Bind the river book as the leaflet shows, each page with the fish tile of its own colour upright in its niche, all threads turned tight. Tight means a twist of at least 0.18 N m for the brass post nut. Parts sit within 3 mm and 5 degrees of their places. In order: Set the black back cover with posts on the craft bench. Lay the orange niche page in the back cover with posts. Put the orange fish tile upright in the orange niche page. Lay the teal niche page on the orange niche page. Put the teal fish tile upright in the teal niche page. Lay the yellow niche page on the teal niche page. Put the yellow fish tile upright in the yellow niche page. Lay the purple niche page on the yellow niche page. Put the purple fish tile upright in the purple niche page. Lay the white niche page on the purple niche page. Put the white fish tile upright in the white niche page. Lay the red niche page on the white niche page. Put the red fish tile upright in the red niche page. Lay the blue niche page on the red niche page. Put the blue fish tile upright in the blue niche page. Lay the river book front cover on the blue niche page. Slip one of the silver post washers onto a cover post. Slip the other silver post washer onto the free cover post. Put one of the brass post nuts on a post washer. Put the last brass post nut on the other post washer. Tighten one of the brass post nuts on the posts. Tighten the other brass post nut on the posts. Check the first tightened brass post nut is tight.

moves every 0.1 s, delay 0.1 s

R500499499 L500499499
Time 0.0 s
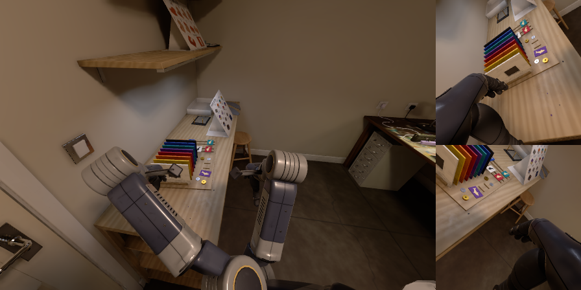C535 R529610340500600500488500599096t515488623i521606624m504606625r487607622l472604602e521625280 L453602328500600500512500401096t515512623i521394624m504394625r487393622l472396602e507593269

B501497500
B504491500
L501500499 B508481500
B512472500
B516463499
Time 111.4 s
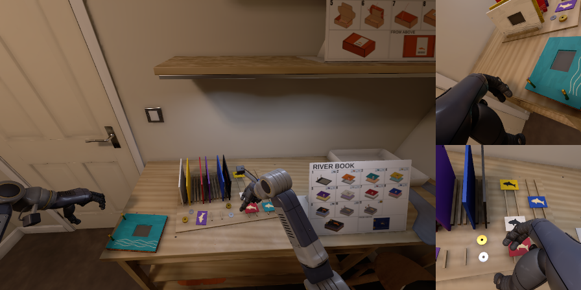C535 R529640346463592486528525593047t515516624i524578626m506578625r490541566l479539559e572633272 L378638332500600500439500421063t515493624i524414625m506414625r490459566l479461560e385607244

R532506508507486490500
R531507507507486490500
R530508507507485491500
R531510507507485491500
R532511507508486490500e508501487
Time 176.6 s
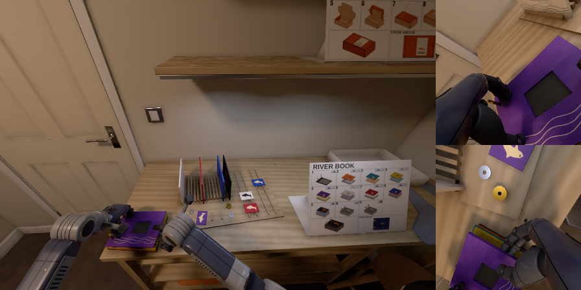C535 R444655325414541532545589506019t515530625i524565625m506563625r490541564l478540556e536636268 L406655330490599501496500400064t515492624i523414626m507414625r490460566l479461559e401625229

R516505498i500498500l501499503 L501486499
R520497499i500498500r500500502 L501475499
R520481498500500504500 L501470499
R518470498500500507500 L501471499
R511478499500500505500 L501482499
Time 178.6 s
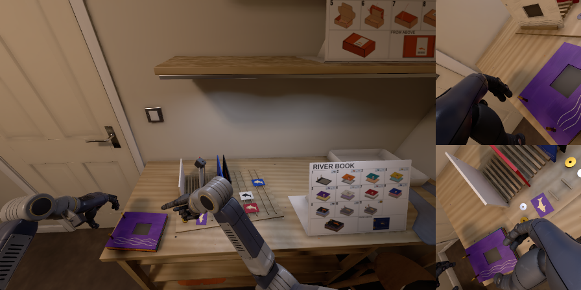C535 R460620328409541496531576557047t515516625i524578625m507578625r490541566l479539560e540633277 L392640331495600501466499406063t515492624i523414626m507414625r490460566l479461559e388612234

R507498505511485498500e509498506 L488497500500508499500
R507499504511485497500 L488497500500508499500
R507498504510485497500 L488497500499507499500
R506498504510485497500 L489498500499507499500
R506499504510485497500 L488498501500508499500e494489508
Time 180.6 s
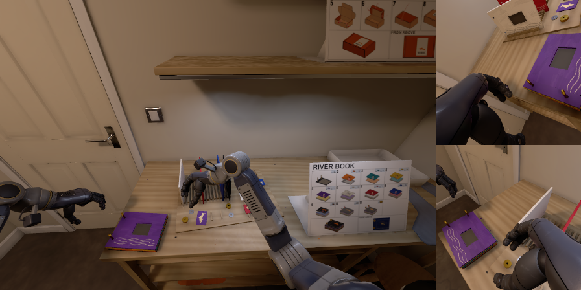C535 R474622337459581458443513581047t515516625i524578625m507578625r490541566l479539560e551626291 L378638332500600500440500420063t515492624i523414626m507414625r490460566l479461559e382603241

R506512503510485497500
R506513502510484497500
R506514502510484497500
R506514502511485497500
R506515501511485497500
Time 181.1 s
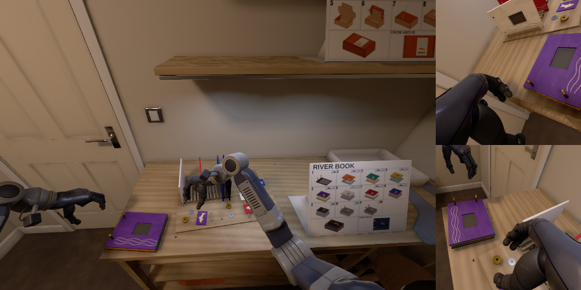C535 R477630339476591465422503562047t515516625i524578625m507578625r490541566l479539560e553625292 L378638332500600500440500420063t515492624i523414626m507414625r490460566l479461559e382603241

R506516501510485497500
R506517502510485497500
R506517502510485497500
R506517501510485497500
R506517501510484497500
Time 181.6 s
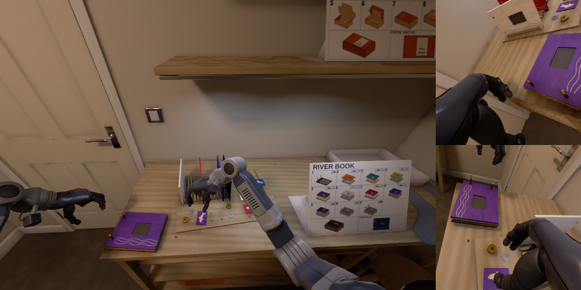C535 R480640341490597479407498537047t515516625i524578625m507578625r490541566l479539560e555625291 L378638332500600500440500420063t515492624i523414626m507414625r490460566l479461559e382603241

R506517501511484498500e506499501
R507517502511485498500
R507517502510485497500
R506516501509486497500
R504510500506491498500
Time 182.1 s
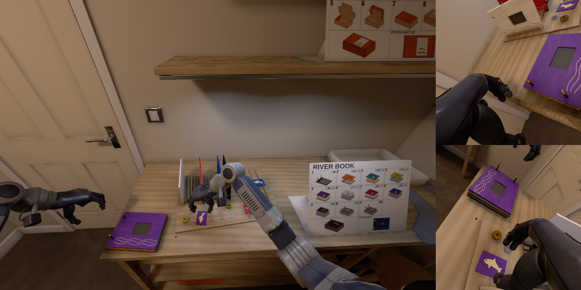C535 R483650343499600497400499507047t515516625i524578625m507578625r490541566l479539560e557625291 L378638332500600500440500420063t515492624i523414626m507414625r490460566l479461559e382603241

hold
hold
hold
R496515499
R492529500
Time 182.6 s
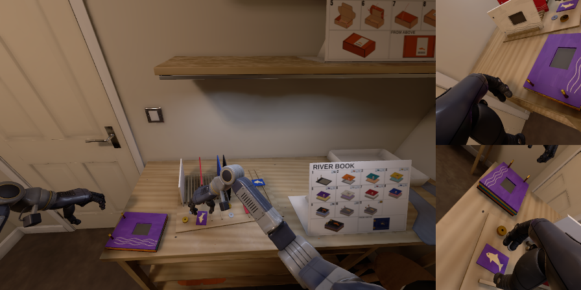C535 R484652343500600500400500502047t515516625i524578625m507578625r490541566l479539560e557626290 L378638332500600500440500420063t515492624i523414626m507414625r490460566l479461559e382603241

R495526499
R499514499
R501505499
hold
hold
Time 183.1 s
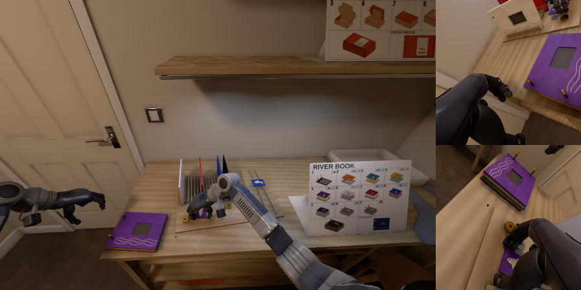C535 R482662343500600500400500502047t515516625i524578625m507578625r490541566l479539560e556627288 L378638332500600500440500420063t515492624i523414626m507414625r490460566l479461559e382603241

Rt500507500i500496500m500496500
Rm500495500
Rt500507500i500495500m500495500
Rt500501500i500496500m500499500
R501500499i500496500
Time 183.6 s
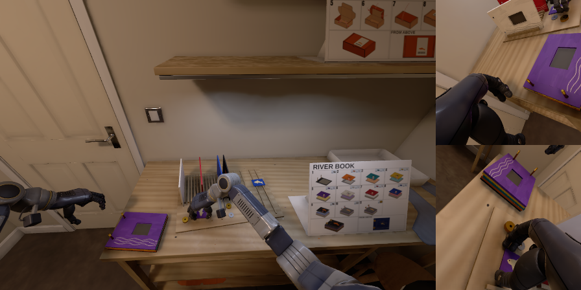C535 R482662343500600500400500502037t515521625i524573625m507575626r490541566l479539560e556627289 L378638332500600500440500420063t515492624i523414626m507414625r490460566l479461559e382603241

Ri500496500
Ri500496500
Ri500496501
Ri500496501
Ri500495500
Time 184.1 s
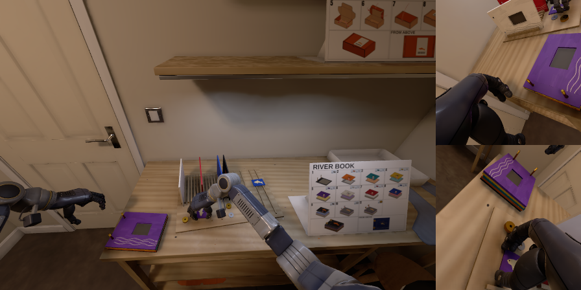C535 R482662343500600500400500502035t515521625i524567626m507575625r490541566l479539560e556627289 L378638332500600500440500420063t515492624i523414626m507414625r490460566l479461559e382603241

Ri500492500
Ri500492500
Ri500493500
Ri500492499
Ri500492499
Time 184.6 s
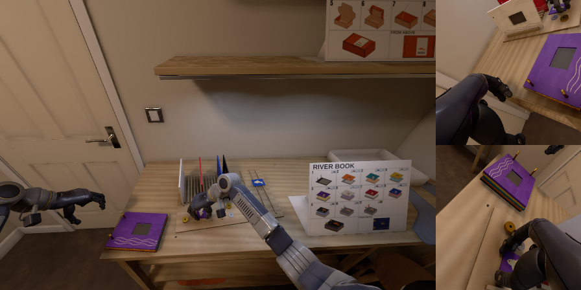C535 R482662343500600500400500502031t515521625i524558626m507575625r490541566l479539560e556627289 L378638332500600500440500420063t515492624i523414626m507414625r490460566l479461559e382603241

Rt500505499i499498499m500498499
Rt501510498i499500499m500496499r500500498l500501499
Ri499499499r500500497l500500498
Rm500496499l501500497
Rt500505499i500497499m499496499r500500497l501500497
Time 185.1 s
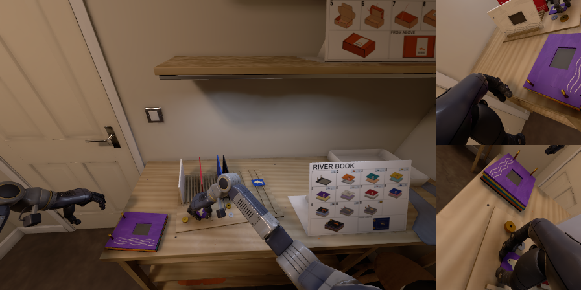C535 R482662343500600500400500502021t515527624i523553625m507574625r490541564l479539558e556627289 L378638332500600500440500420063t515492624i523414626m507414625r490460566l479461559e382603241

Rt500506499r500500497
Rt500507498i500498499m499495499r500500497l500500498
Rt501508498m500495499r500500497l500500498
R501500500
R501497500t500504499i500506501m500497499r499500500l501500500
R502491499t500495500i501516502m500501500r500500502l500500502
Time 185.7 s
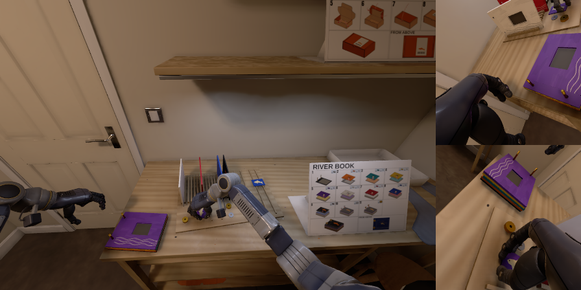C535 R482662343500600500400500502019t516528623i523550623m506574625r490540560l479539554e556627289 L378638332500600500440500420063t515492624i523414626m507414625r490460566l479461559e382603241

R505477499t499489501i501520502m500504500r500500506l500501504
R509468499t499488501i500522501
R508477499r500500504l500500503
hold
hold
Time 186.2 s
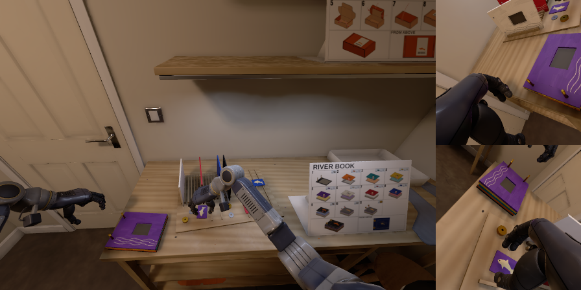C535 R484651343500600500400500502046t515516624i523576626m506577625r490540566l479540559e557626291 L378638332500600500440500420063t515492624i523414626m507414625r490460566l479461559e382603241

Rl500500501
R500499501501499500500
R500499507506497500500
R499500512510496501500
R500500509508497500500
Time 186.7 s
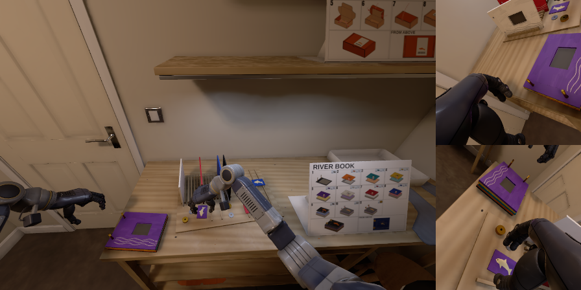C535 R484651346500600506400500500047t515515624i523578625m506577625r490540566l478539560e557625291 L378638332500600500440500420063t515492624i523414626m507414625r490460566l479461559e382603241

hold
hold
hold
R496516498500501501500
R493530497
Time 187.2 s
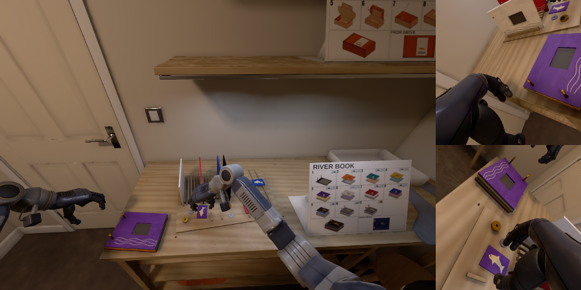C535 R483652348500599511400500498047t515515624i523578625m506577625r490540566l478539560e557626290 L378638332500600500440500420063t515492624i523414626m507414625r490460566l479461559e382603241

R495526497
R499514500
R501506500
hold
hold
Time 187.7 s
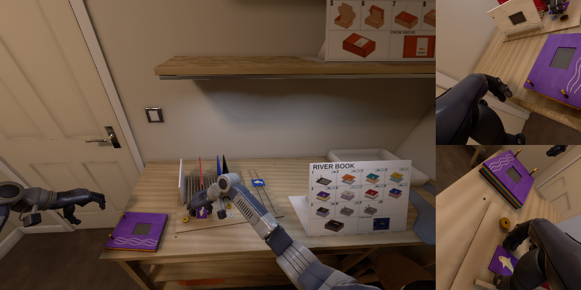C535 R481662348499599511400499498047t515515624i523577625m506577625r490540566l478539560e556627288 L378638332500600500440500420063t515492624i523414626m507414625r490460566l479461559e382603241

Rt500505500i500496500m500496500
Ri500495500
Rt500505500m500496500
Rt500505500i500495500m500496500
Ri500495500m500496500
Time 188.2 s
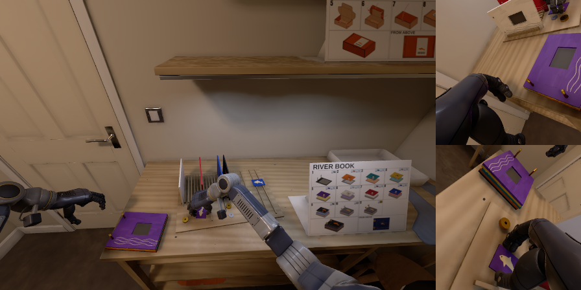C535 R481662348499599511400499499038t515520624i523575626m506573625r490540566l478539560e556627288 L378638332500600500440500420063t515492624i523414626m507414625r490460566l479461559e383603241

Rt500504500i500495500m500496500
Rt501500500i500499500m500501500
Rt501504499i500498499m500499499r500500499l501500499
Rt501507498i500496499m500498499r500500497l501500498
hold
Rt501506499r500500497l500500497
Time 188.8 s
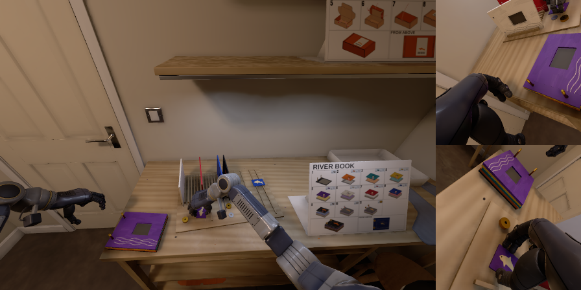C535 R481662348499599511400499499032t515525623i524572625m506571625r490540564l479539558e556627288 L378638332500600500440500420063t515492624i523414626m507414625r490460566l479461559e382603241

Rm500497500r500500497
Rt501506499i500496499m500496499r500500497l500500498
Rt501507499r500500497l500501498
hold
R502500499t501508499i499496500m500495499r500500497l500501498
R502496498
R501489497500501500500r500501498l500501498
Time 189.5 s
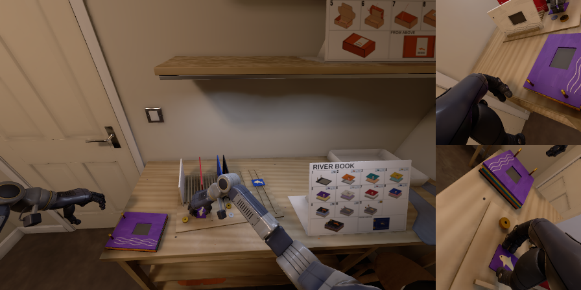C535 R481661348499599511400500499030t515526624i523570625m507572625r490540559l478541554e556627288 L378638332500600500440500420063t515492624i523414626m507414625r490460566l479461559e382603241

R494481492500506500500
R487476486500511500500
R481475481500515500500t501508498r499501499l500500498
R478475479500517500500
R477478481500518500500
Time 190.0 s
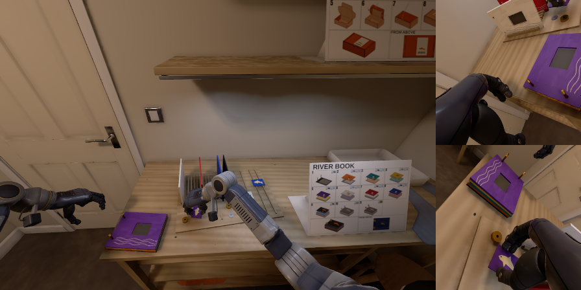C535 R475651341502599511401500517029t515526624i523569625m507571626r490541557l478541551e553629287 L378638332500600500440500420063t515492624i523414626m507414625r490460566l479461559e382603241

R477482484500518500500r500501499e488497505
R477486487500518500500
R477489490500518500500
R477492492500518500500
R477496495500518501500
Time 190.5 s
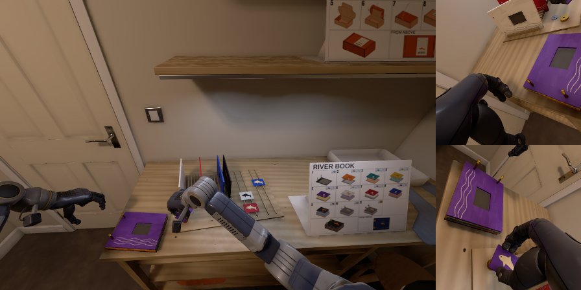C535 R462642334505599509413500549029t515526624i523569625m507572626r490542556l478541550e544626290 L378638332500600500440500420063t515492624i523414626m507414625r490460566l479461559e382603241

R477498497500518501500
R477499498500518500500
R477499499500518500500
R477499498500518500500
R476499498500518501500
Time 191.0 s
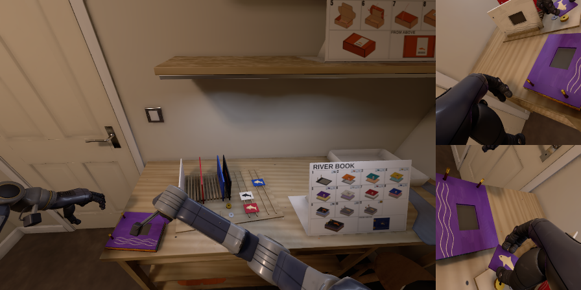C535 R448642333508599506435500576029t515526624i523569625m507572626r490542556l478541550e530621292 L378638332500600500440500420063t515492624i523414626m507414625r490460566l479461559e383603241

R476500498501518501500
R477503497501518500500
R478505497500518500500
R477507497500518500500
R477510496500518500500
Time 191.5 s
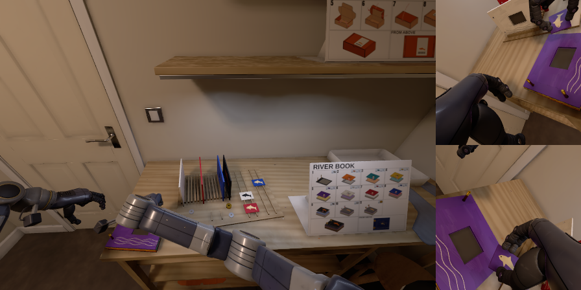C535 R435644332510599503465500594029t515526624i523569625m507572626r490542556l478541550e513612290 L378638332500600500440500420063t515492624i523414626m507414625r490460566l479461559e383603241

R477512495501518501500
R478512496501517501500
R483511496500514500500
R488508497500510500500
R490507498501508501500
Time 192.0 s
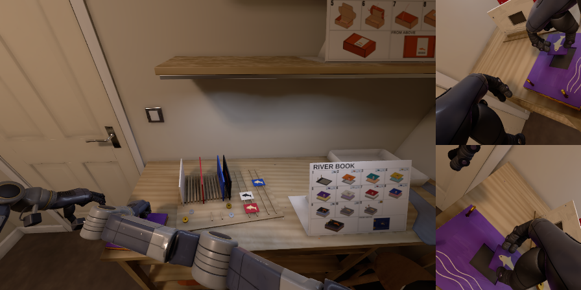C535 R423650330511599500495501600029t515526624i523569625m507572626r490542556l478541550e496599282 L378638332500600500440500420063t515492624i523414626m507414625r490460566l479461559e383603241

R491507498501508501500
R495504497500506500500
hold
hold
hold
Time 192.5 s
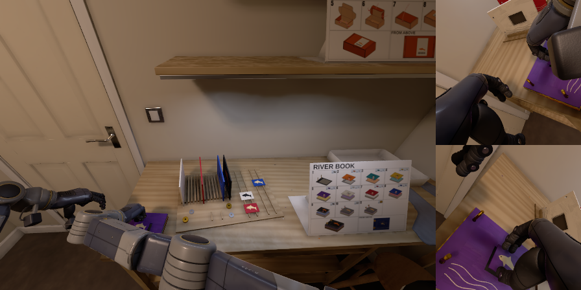C535 R420653329511599499504500600029t515526624i523569625m507572626r490542556l478541550e488589277 L379638332500600500440500420063t515492624i523414626m507414625r490460566l479461559e383603242

hold
hold
hold
R503499498
hold
